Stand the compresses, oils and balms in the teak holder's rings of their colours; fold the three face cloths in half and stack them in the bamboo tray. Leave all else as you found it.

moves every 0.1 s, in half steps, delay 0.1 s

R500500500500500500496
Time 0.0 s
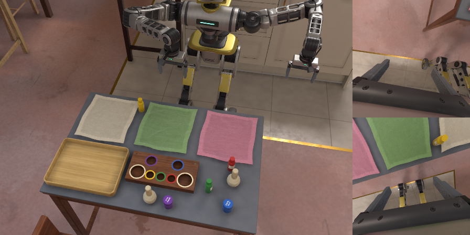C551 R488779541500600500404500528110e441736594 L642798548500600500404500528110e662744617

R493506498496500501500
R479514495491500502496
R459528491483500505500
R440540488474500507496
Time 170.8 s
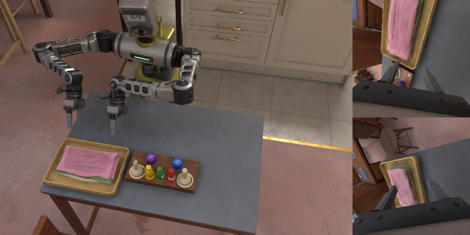C551 R378798485489586450518551584101e334760563 L427798474489586451518550584091e501744478

R520488545519500496500e503482497 L550490533519500496519
R522486550523500495500e501478499 L558488539520500495500
R523486555523500495500 L561486542523500495500
R523488555523500495500 L561486542523500495500
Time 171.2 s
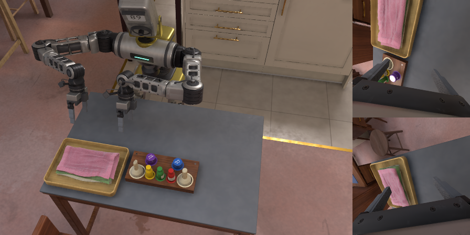C551 R382795495492593464519537591110e334756563 L439795482492593464520537591110e512743478

R522488553523502495500 L561488542523500495500
R522486553523502495500 L559488541521500494500e549496506
R521488549521500497500 L555488536521500494500e548496508
R518490540519500496500 L545488531517500495500
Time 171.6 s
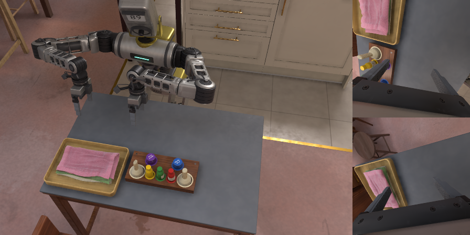C551 R387793507495598480521521595110e335754562 L452793490495598480521521596110e523743479

R513492529513500496500 L533492521513500496500
R508494520509500498500 L522496515509500498500
R504498510 L511498509
L503500503503500500500
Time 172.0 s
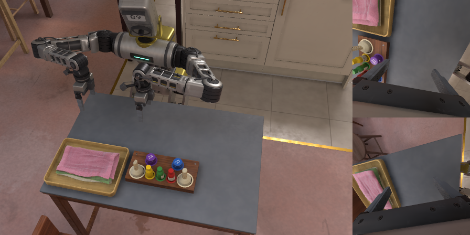C551 R389791511497599486521514597110e335753562 L457791494497599486521514597110e527743480

L500500500
hold
hold
hold
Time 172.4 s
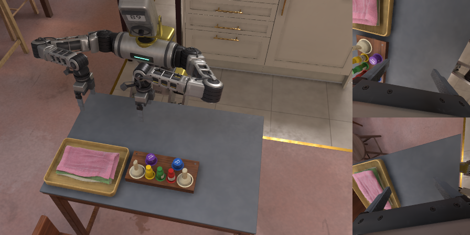C551 R389791511497599486521514597110e335753562 L457791494496599487521513597110e528744480

hold
hold
hold
hold
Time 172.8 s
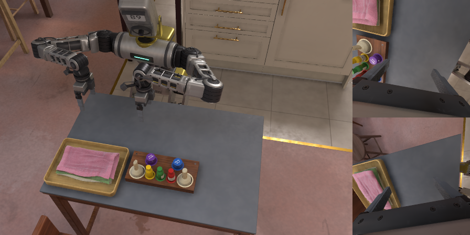C551 R389791511497599486521514597110e335753562 L457791494496599487521513597110e528744480

hold
hold
hold
hold
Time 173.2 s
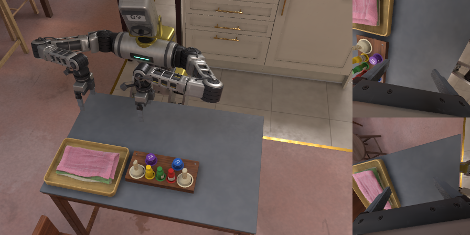C551 R389791511497599486521514597110e335753562 L457791494496599487521513597110e528744480

done
